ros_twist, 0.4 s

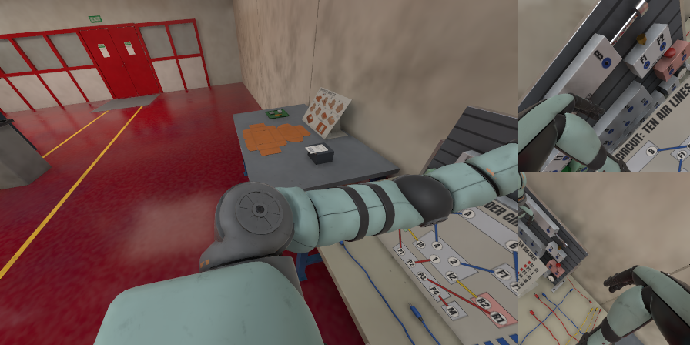R 429 -187 638, 0 0 -100, 100 0 0, 81, tips 13 -10 103, 18 89 104, 3 90 105. L 657 175 345, -17 2 -98, -98 5 18, 81, tips 13 10 103, 18 -89 104, 3 -89 105. Base. Head 78 37. Camera 53 84 632, 12 78 -61, 98 -21 -8

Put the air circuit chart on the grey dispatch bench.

right_twist: {linear: {x: 0.000, y: 0.000, z: 0.000}, angular: {x: 0.00, y: 0.00, z: 0.00}}
right_gripper: {position: 0.081}
right_thumb: {thumb_x: 0.000, thumb_y: 0.000, thumb_z: 0.000}
right_index: {index_x: 0.000, index_y: 0.000, index_z: 0.000}
right_middle: {middle_x: 0.000, middle_y: 0.000, middle_z: 0.000}
left_twist: {linear: {x: 0.001, y: -0.004, z: -0.065}, angular: {x: -0.02, y: 0.01, z: 0.00}}
left_gripper: {position: 0.052}
left_thumb: {thumb_x: 0.000, thumb_y: -0.040, thumb_z: 0.002}
left_index: {index_x: 0.000, index_y: 0.041, index_z: 0.002}
left_middle: {middle_x: 0.000, middle_y: 0.041, middle_z: 0.000}
cmd_vel: {linear: {x: 0.000, y: 0.000}, angular: {z: 0.000}}
head: {pan: 0.00, tilt: 0.00}
